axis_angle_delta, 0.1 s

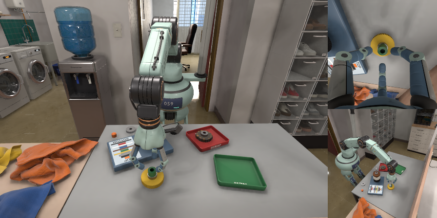R 643 -97 73, 1 0 -100, 97 -22 1, 47, tips 0 -34 146, 26 15 146, -26 15 146. Base. Camera 1043 -61 480, -89 1 -46, 1 100 0

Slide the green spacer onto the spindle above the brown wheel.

position: 0.0 0.0 -1.2; gripper: 4.0; thumb: 0.0 0.2 0.1; index: -0.3 -0.2 0.1; middle: 0.3 -0.2 0.1
base: 0.0 0.0 0.0
